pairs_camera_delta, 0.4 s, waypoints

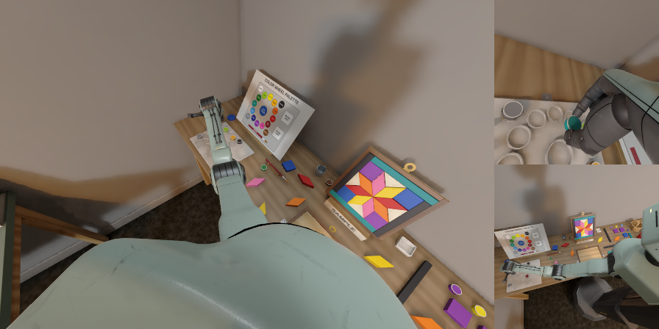R -177 -211 991, 0 58 82, -2 -82 58, 12, tips 19 35 148, 20 79 150, 8 54 76, -14 52 67. Base. Camera 765, 0 -57 -82

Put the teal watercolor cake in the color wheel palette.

position x=-29 y=-7 z=+36 rotation rx=+0.5 ry=-2.3 rz=-3.0 grip=-12 thumb thumb_x=+1 thumb_y=+14 thumb_z=-4 index index_x=+1 index_y=-12 index_z=-3 middle middle_x=+0 middle_y=-1 middle_z=+1 ring ring_x=+0 ring_y=+0 ring_z=+0 | base forward=+0 left=+0 turn_left=-0.1
